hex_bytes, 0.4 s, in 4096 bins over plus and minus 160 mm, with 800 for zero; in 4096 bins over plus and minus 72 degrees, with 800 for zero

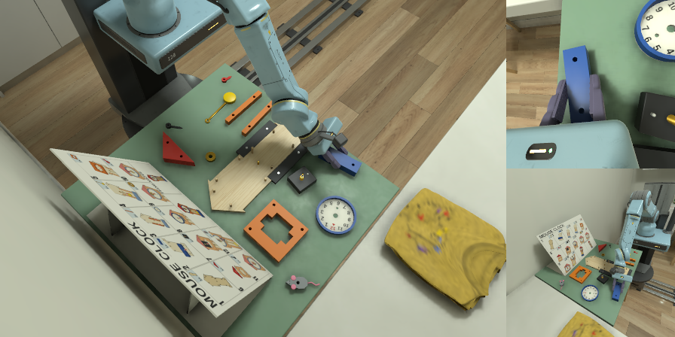R 221 829 448, 65 63 -42, -54 0 -84, 32. Base. Camera 1610, 1 89 46, 100 -1 0

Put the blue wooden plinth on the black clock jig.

8587D665E7E17FF819FC7800800800
